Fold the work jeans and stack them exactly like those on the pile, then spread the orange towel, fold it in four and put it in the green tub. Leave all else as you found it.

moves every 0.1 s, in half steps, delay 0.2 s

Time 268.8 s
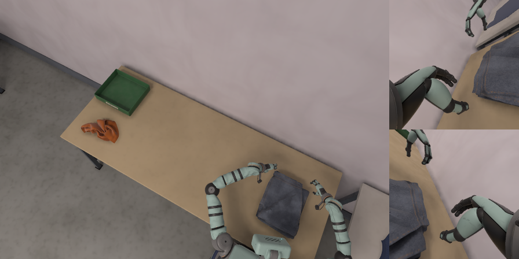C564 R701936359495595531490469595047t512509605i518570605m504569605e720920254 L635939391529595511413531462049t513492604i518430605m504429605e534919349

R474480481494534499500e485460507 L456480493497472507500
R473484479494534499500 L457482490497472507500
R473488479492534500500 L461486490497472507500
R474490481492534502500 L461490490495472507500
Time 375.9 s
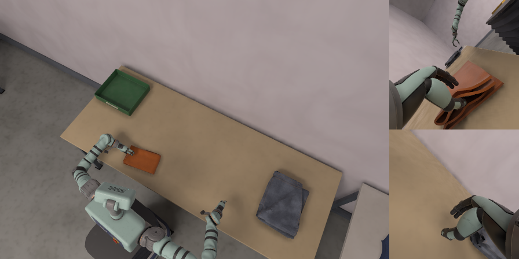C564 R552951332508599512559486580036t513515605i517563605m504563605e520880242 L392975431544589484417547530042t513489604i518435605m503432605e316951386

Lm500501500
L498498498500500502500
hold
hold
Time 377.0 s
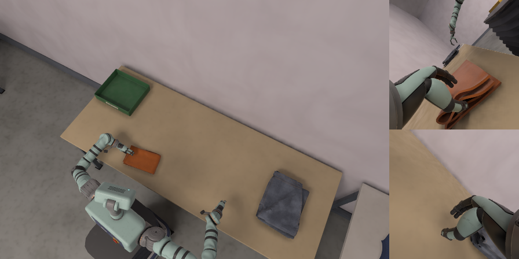C564 R551951332508599511559486580041t513512605i517566605m504566605e520880243 L389974431540591485415542531049t513492604i518429605m503429605e314948387

R462502534498496502500 L473476516502490512500
R459502539496494503500 L483470518502480512500
R459502539496494503500 L491462518502476510500
R457504539496496503500 L497458517502476510500
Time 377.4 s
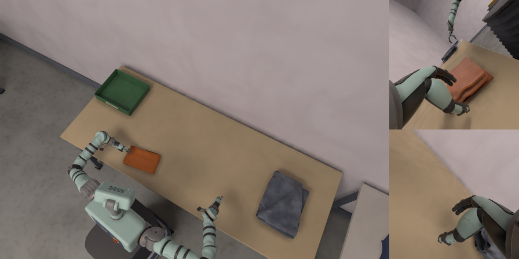C564 R544952339507599510556488582059t513503605i517575605m504575605e524884248 L382971435533594489410535526055t512495604i518427605m503427605e309943387

R457504539496496501500 L503460514502476510500e490484502
R457502539496494501500 L504466511502476510500
R459502537496494503500 L506474509502476508500
R463504536498494502500 L507480507500476508500
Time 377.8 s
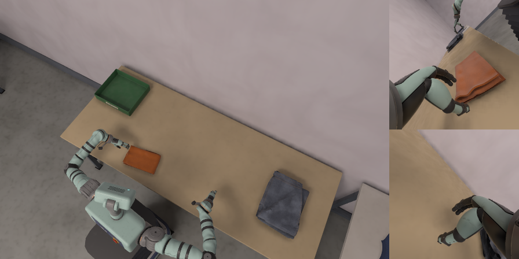C564 R535953348505600506553492584060t513503605i517575605m504575605e528889256 L382963439527596497404527509055t512495604i518427605m503427605e306938388

R464502534498494500500 L509486506500474508500
R466502532498496500500 L511488506500474508500
R466502532498496502500 L513488505497476507500
R467502529496496503500 L514488507497476507500
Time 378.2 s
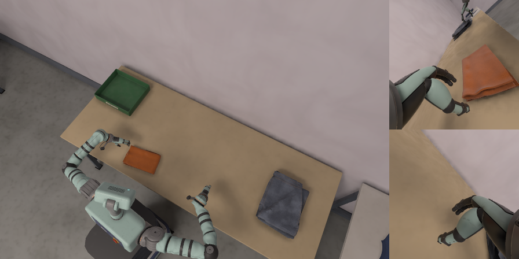C564 R526954356504600504549494587060t513503605i517575605m504575605e531893265 L384960442521598501403521490055t512495604i518427605m503427605e304935388

R467502529496496503500e507508542 L514490507500476508500
R467502529498496502500e505508542 L514492507500476508500
R467502529498496500500e505510542 L514492507497474507500
R469502529498496500500 L514492509497474507500
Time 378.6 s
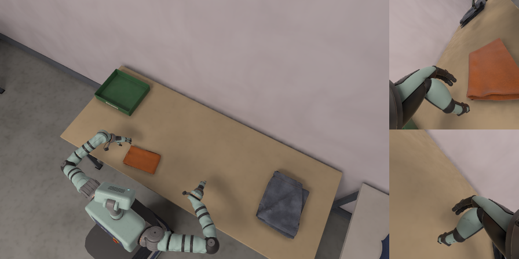C564 R519955364502600502547498588060t513503605i517575605m504575605e532895274 L387958444514599503405514471055t512495604i518427605m503427605e304930391

R469502529498496502500 L514492507500476508500
R469500529498496502500 L514492507500476508500
R467502529496496501500 L514496507497474507500
R467502529496494501500 L513496505497474507500
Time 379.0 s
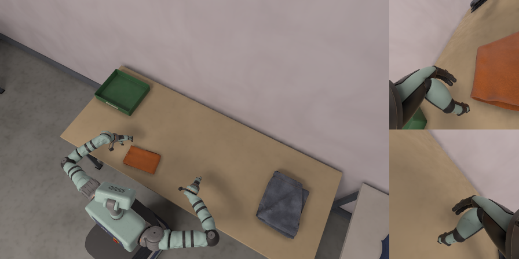C564 R512957370500600500544500590060t513503605i517575605m504575605e532898284 L390957446507600503412508453056t512495604i518427605m503427605e306926395

R467502529 L513496505497476505500
R467502529498496502500 L513498505495476505500
R468500531498496502500 L513500503495474505500e525502521
R467502529498496502500 L513500503495474505500
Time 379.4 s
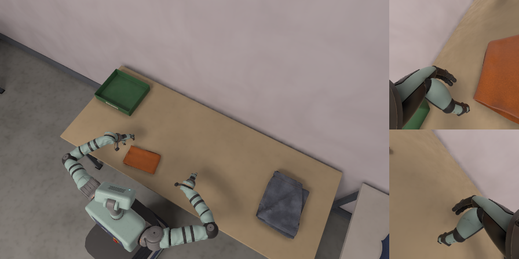C564 R504958377500600497541503591060t513503605i517575605m504575605e531900294 L393957448502600501423503437056t512495604i518427605m503427605e309923400

R467502529498496502500 L515502503495476505500
R467502529498496500500 L515502501497476505500
R471502526498496500500 L515502501496478503500
R474500522498496502500 L512502500496480503500
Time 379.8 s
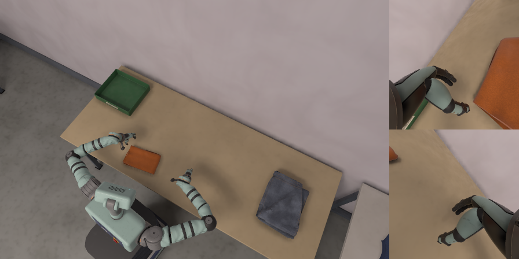C564 R497959385498600495538505592060t513503605i517575605m504575605e528902303 L396958449498600497437497423056t512495604i518427605m503427605e314923405

R479498517 L508500498498484502500
R488498511500498500500 L506498499498490502500
R495498503
hold
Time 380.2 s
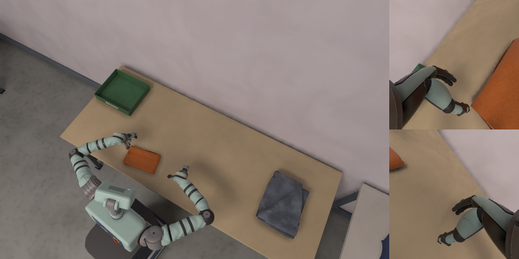C564 R492959390498600493536507593060t513503605i517575605m504575605e526903309 L398959450497600494448494415056t512495604i518427605m503427605e318923407

hold
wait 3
R501496496 L501498496
hold
hold
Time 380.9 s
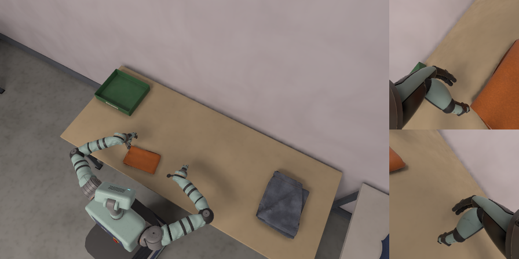C564 R492960390498600493536507593060t513503605i517575605m504575605e526903309 L398959450497600494449493414056t512495604i518427605m503427605e318923407

hold
L501496496
L505496495 B500501501
L509496494 B501503502
L513496491500502500500 B501505504
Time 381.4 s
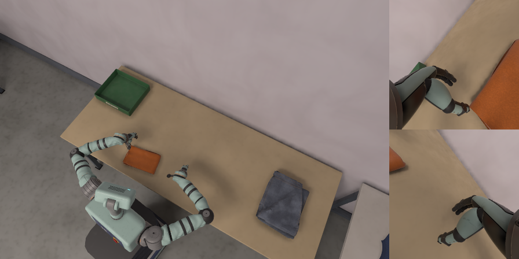C564 R492959390498600494536507593060t513503605i517575605m504575605e526903309 L399960449497600494449493414056t512495604i518427605m503427605e318924407

L516498490 B501506505
L520498488500502500500 B502507506
L527496482500504500500 B502508507
L531496481500504500500 B502509509
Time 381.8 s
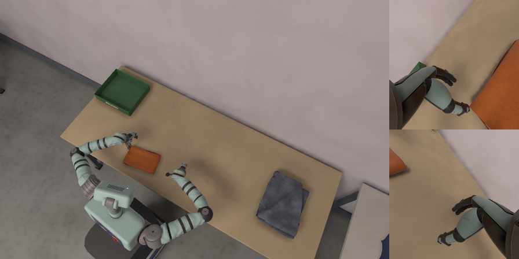C564 R488959393498600493534507594060t513503605i517575605m504575605e524903313 L399960450496600494449493414056t512495604i518427605m503427605e318925410

L532496479500504500500 B502511510
L534496479500504500500 B503512510
L538498478500504498500 B503513511
L542498477500504498500 B503514512
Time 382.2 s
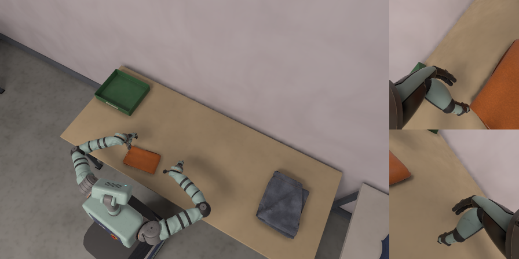C564 R483959399498600493532507595060t513503605i517575605m504575605e520903320 L399959449496600494449493414056t512495604i518427605m503427605e317927414

L544496475500506500500 B503514513
L546496474500506500500 B503515513
L547496472500506500500e545520511 B503515514
L547496472500506500500 B503516514
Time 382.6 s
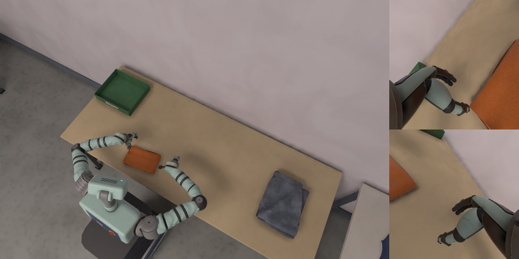C564 R474959408498600493528507596060t513503605i517575605m504575605e515903330 L399960449496600493449492414056t512495604i518427605m503427605e316929419

L547496472502506500500 B504516514
L548496474 B504516514
L550498473500504498500 B503516514
L549498471500506498500 B503515514
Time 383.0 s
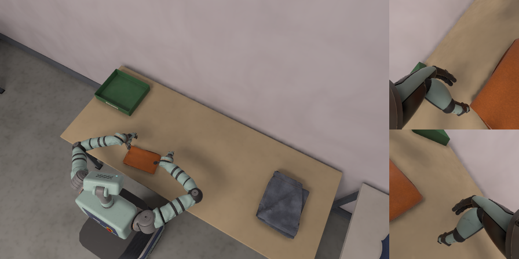C564 R465959416499600493524507597060t513503605i517575605m504575605e509903341 L398959450496600494450493414056t512495604i518427605m503427605e316932424

L547496470500506500500 B503515513
L545496472500506500500 B503515513
L542496477500506500500 B503514512
L540496477500504500500 B503513512
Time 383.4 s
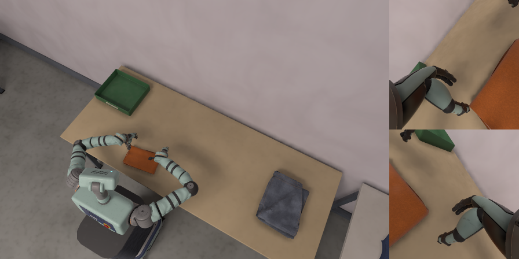C564 R455959424499600493519507598060t513503605i517575605m504575605e502903350 L398960449496600494449493414056t512495604i518427605m503427605e316934428

L538496478500504498500 B503512511
L534496479500504498500 B503512510
L533496481500504500500 B503511509
L527496484 B502509508
